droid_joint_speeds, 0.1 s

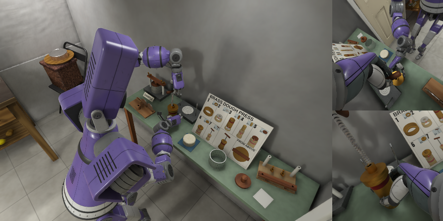R joints 46 -4 -64 74 -26 -45 129, 513 219 900, 35 77 -53, 91 -41 0, 54, tips 15 12 124, 24 81 125, 6 81 125, -10 43 56. L joints 114 41 -92 76 108 -91 -62, 511 222 1115, 2 40 -92, 14 91 40, 11, tips 15 -34 124, 24 -59 125, 7 -60 125, -10 -43 56. Torso joints 501. Base. Camera -5 -516 1854, 38 60 -71, 84 -54 -1

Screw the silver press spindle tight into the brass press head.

[0.00, 0.00, 0.00, 0.00, 0.00, 0.00, 0.00, 0.59, 0.000, 0.000, 0.000, 0.000, 0.000, 0.000, 0.000, 0.000, 0.000, 0.000, 0.000, 0.000, -0.02, -0.04, 0.00, -0.04, -0.01, 0.02, -0.01, 1.00, 0.000, 0.000, 0.000, 0.000, 0.000, 0.000, 0.000, 0.000, 0.000, 0.000, 0.000, 0.000, 0.000, 0.000, 0.000, 0.00]
